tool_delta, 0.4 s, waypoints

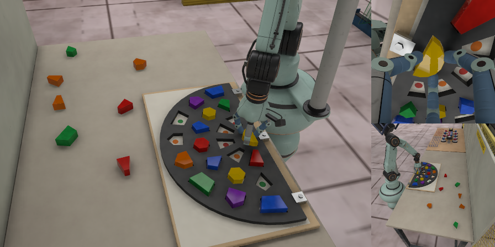R 210 696 693, 1 100 1, -98 2 -22, 35, tips 0 -25 146, 22 12 146, -23 13 146. Base. Camera 742, 2 69 73, 100 -2 0

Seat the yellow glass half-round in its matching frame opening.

R500500499500500500499t500499500i501501500m499501500 B500500500
